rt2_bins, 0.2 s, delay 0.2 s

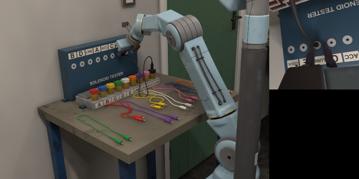R 707 -117 160, 71 1 -70, -1 100 1, 21. Camera -374 836 504, 69 -64 -34, -70 -72 -5

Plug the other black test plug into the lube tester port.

0 111 126 141 121 135 140 180
